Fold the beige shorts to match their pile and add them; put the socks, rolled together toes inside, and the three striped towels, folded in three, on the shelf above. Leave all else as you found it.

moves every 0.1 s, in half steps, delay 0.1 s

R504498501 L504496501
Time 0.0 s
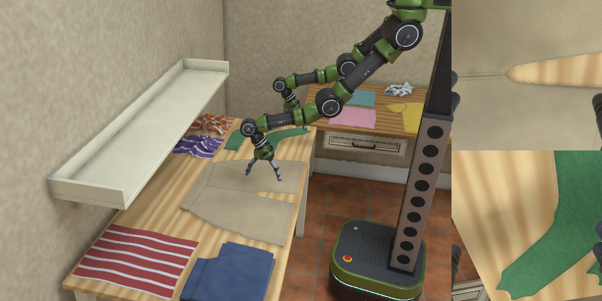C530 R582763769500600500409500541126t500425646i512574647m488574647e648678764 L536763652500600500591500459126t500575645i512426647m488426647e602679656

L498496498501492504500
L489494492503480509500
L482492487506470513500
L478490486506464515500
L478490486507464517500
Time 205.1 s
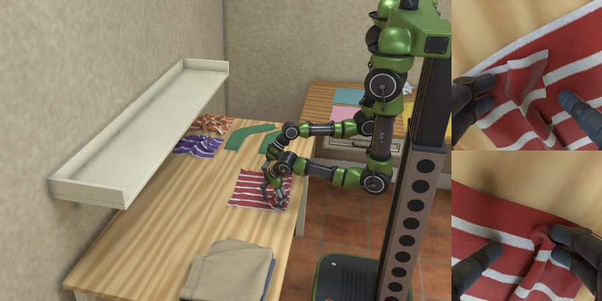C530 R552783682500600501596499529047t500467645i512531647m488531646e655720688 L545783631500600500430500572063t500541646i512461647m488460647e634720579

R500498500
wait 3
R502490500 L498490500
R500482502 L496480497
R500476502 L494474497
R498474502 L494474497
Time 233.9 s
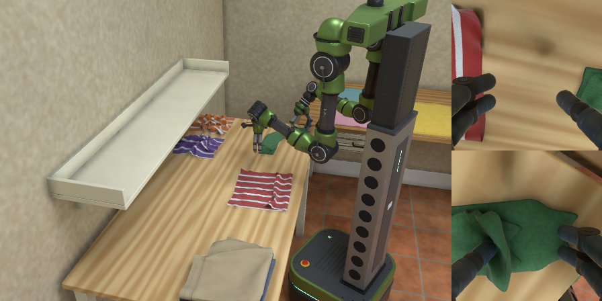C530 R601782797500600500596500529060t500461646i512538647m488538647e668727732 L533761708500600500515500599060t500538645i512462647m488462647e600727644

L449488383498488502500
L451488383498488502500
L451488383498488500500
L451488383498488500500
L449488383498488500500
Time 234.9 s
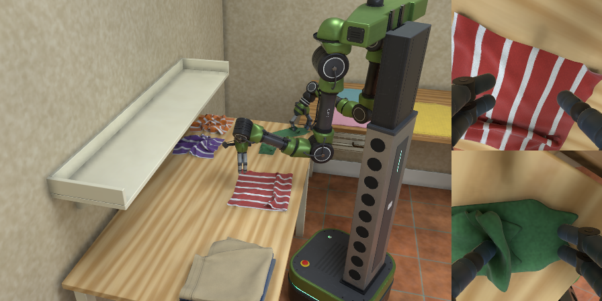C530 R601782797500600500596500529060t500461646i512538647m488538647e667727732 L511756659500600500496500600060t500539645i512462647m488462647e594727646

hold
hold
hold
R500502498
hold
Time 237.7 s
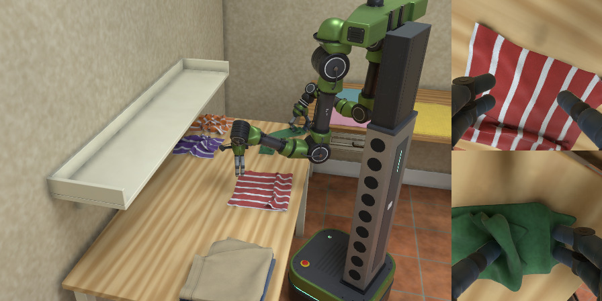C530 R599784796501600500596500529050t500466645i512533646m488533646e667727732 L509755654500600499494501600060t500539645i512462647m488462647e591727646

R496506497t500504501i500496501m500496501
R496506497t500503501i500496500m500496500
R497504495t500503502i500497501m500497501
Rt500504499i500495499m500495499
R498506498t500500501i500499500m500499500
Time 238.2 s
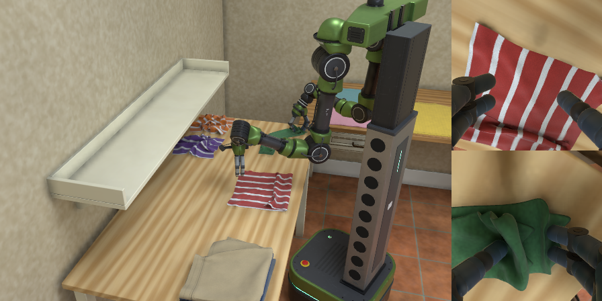C530 R598783796501600500596499529037t500473645i512527647m488527647e666727733 L509755654500600499494501600060t500539645i512462647m488462647e591727646

R498506498t500504501i500495500m500495500
R498504498t500503501
R496506497t500503501
R496506497t500504500i500495500m500495500
Rt500504500i500495500m500495500
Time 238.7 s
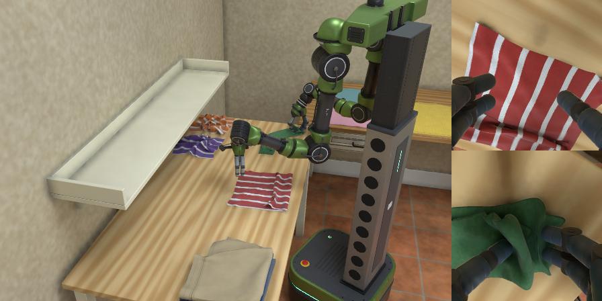C530 R596783796501600500596499529027t500478645i512522647m488522647e666727733 L509755654500600499494501600060t500539645i512462647m488462647e591727646

R498506498t500504501i500495500m500495500
R498506498i500495500m500495500
R498506498t500504501i500495500m500495500
R498506498t500504500i500495500m500495500
R498506498t500505500i500495500m500495500
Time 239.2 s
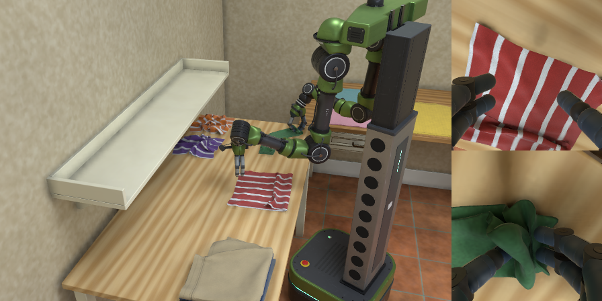C530 R595783795501600500596499529015t500483645i512515647m488515647e666727734 L509755654500600499494501600060t500539645i512462647m488462647e591727646

R498506498t500505500i500495500m500494500
R498506498t500502501i500494500m500494500
R498506498t500498500i500494499m500494499
R500506498i500494499m500493499
Ri500494499m500493499
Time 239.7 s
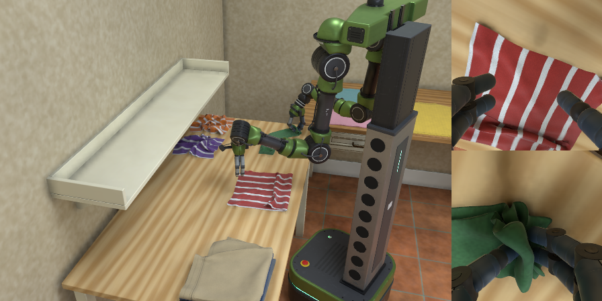C530 R594783795501600500596499529006t500486645i512508647m488509647e665727734 L509755654500600499494501600060t500539645i512462647m488462647e591727646

Ri500494500m500493500
Ri500494500m500493499
Ri500495499m500495499
Rt500510497i500491495m500490495
Rt500519491i500484491m500483491
Rt500525488i500480489m500479488
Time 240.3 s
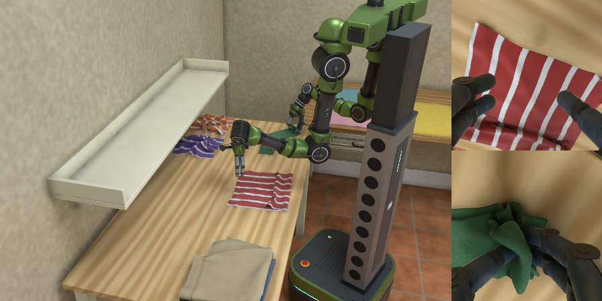C530 R594783795501600500596499529003t500485645i512504647m488505648e665727734 L509755654500600499494501600060t500539645i512462647m488462647e591727646

Ri500481489
Rt500522489
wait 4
R498496498504498486500
R496490497510498473500
R493490495514500464500
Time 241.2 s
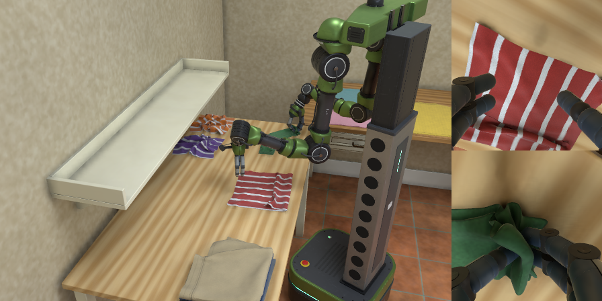C530 R594783795503600500596497529000t500487644i512503646m488504647e665727734 L509755654500600499494501600060t500539645i512462647m488462647e591727646

R491490495514500462500
R488490496512500461500
R488490496512500461500
R488490496512500459500
R488492496512500459500
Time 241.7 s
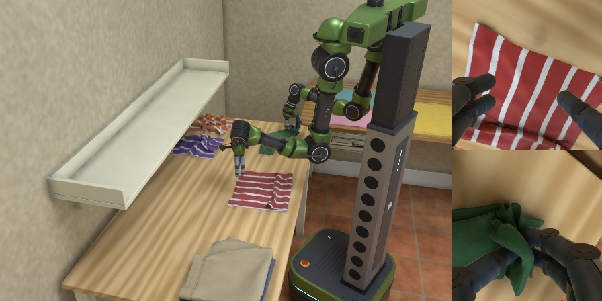C530 R592781794535593511589464528000t500488643i512503646m488504647e655726740 L509755654500600499494501600060t500539645i512462647m488462647e591727646

R488492496512500459500
R489492494512500461500
R489492494512500461500
R489492494512500461500
R488494496512500461500
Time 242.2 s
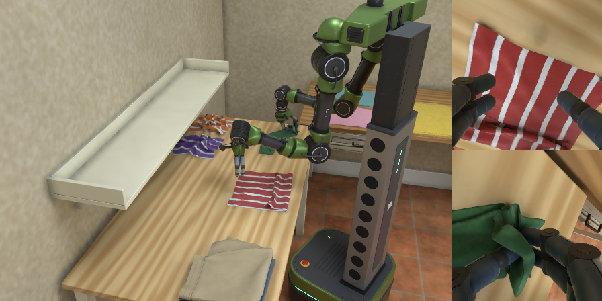C530 R590779794562576519573435523000t500488643i512503646m488504647e642722745 L509755654500600499494501600060t500539645i512462647m488462647e592727646

R490494497512500459500
R490494497512500459500
R490494497512500461500
R490494497512500461500
R492494497512500463500
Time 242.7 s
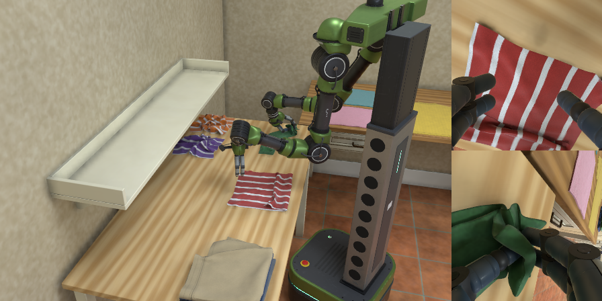C530 R588778793581554525551416516000t500489643i512503647m488504647e630717747 L509755654500600499494501600060t500539645i512462647m488462647e592727646

R494494497508498475500
hold
hold
hold
hold
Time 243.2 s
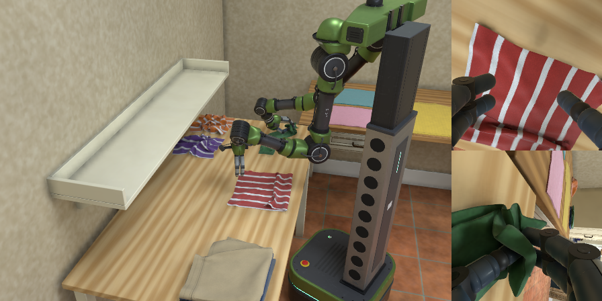C530 R587777793588538528536407512000t500489643i512503647m488504647e620711749 L509755654500600499494501600060t500539645i512462647m488462647e592727646

hold
hold
hold
R504500501
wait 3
R498498500502500500500
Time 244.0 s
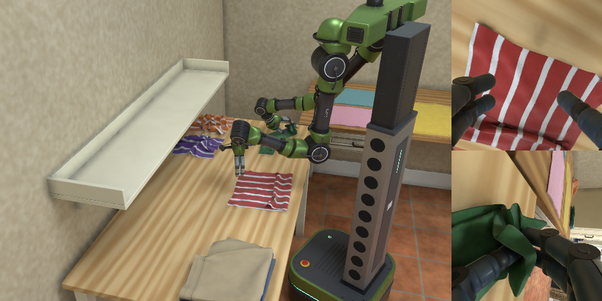C530 R587777793588538528536408512000t500489643i512503647m488504647e620711749 L509755654500600499494501600060t500539645i512462647m488462647e592727646

R494498499
R490498497502502498500
R490498497m500480489
R494498497t500514494i500488493m500487492
R496496499t500504500i500501498m500500498
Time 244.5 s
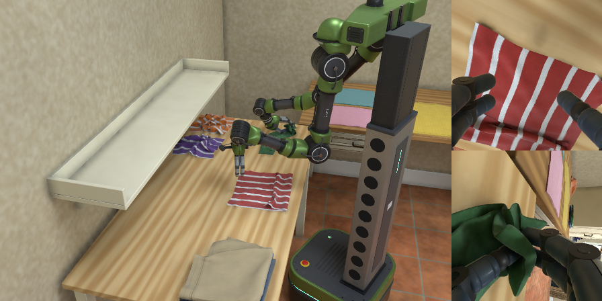C530 R585777792589537527535407510000t500489643i512504647m488504647e617709750 L509755654500600499494501600060t500539645i512462647m488462647e592727646

Rt500497503i500509500m500509500
R500496498t500495503i500510500m500509500
Rt500489502i500514500m500514499
R500496498t500492501i500509500m500510500
R500496500t500496500i500505500m500505500
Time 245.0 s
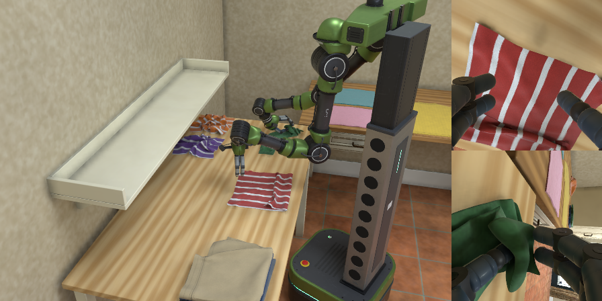C530 R584776792589537527535407510021t500480646i512518646m488518646e617709750 L509755654500600499494501600060t500539645i512462647m488462647e592727646

R498494500t500497500i500503500m500503500
Rt500496500i500504500m500503500
R500496498m500503500
R500496498
R500496498t500497500i500503500m500503500
